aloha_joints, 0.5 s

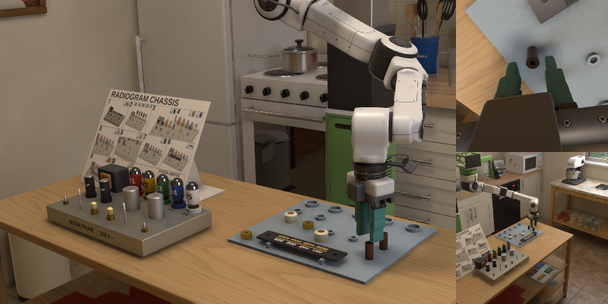R joints -94 67 94 65 -70 -77 47, 647 454 68, 0 1 -100, -37 -93 -1, 33. Torso joints 519. Base. Camera 1754 1078 608, -71 -65 -27, -66 75 -5
[-1.634, 1.169, 1.636, 1.139, -1.222, -1.345, 0.817, 0.35, 0.519, 0.000, 0.000, 0.000]

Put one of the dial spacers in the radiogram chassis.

[-1.608, 1.116, 1.639, 1.060, -1.193, -1.296, 0.854, 0.15, 0.519, 0.000, 0.000, 0.000]
